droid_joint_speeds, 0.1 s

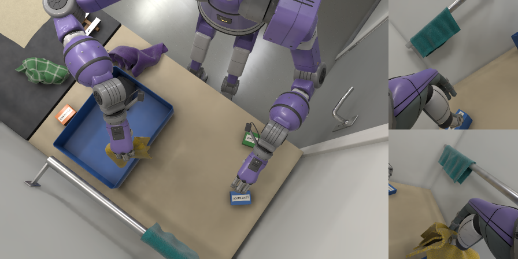R joints 102 53 -83 109 59 -51 37, 559 -125 240, 16 8 -98, 87 46 18, 6, tips 10 38 123, 20 57 125, 5 59 126, -12 54 122. L joints 21 30 -3 117 25 -53 9, 521 243 117, 40 -6 -91, -90 14 -41, 40, tips 15 -19 124, 21 -74 125, 4 -75 125, -13 -75 121. Torso joints 482. Base. Camera 576 99 1302, -14 -5 -99, -36 93 0

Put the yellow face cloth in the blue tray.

[-0.05, 0.18, 0.07, 0.08, -0.28, -0.23, 0.45, 1.00, -0.009, 0.011, -0.010, 0.000, 0.000, 0.000, 0.000, 0.000, 0.000, 0.000, 0.000, 0.000, 0.00, 0.00, 0.00, 0.00, 0.00, 0.00, 0.00, 0.58, 0.000, 0.000, 0.000, 0.000, 0.000, 0.000, 0.000, 0.000, 0.000, 0.000, 0.000, 0.000, 0.000, 0.000, 0.000, 0.00]
